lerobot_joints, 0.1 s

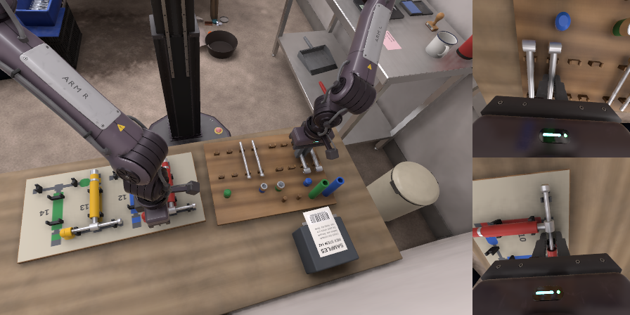R joints 84 14 -128 67 -50 8 -122, 531 -119 838, 1 0 -100, 100 2 1, 19. L joints 48 58 -77 90 -66 -21 113, 425 318 833, 0 1 -100, -3 -100 -1, 11. Torso joints 841. Base. Camera 754 -50 1522, -44 21 -87, 23 97 11
{"right_j1.pos": 84.0, "right_j2.pos": 13.5, "right_j3.pos": -128.3, "right_j4.pos": 67.4, "right_j5.pos": -50.4, "right_j6.pos": 8.2, "right_j7.pos": -121.9, "right_grip.pos": 17, "left_j1.pos": 48.5, "left_j2.pos": 58.1, "left_j3.pos": -77.0, "left_j4.pos": 90.1, "left_j5.pos": -65.9, "left_j6.pos": -21.1, "left_j7.pos": 113.3, "left_grip.pos": 10, "t1.pos": 841.0, "forward.pos": 0.0, "left.pos": 0.0, "turn_left.pos": 0.0}

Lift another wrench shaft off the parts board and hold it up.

{"right_j1.pos": 87.4, "right_j2.pos": 15.6, "right_j3.pos": -127.1, "right_j4.pos": 71.4, "right_j5.pos": -52.5, "right_j6.pos": 9.1, "right_j7.pos": -121.3, "right_grip.pos": 17, "left_j1.pos": 50.0, "left_j2.pos": 59.5, "left_j3.pos": -75.8, "left_j4.pos": 93.7, "left_j5.pos": -69.4, "left_j6.pos": -20.9, "left_j7.pos": 114.7, "left_grip.pos": 0, "t1.pos": 841.0, "forward.pos": -0.1, "left.pos": 0.0, "turn_left.pos": 0.0}
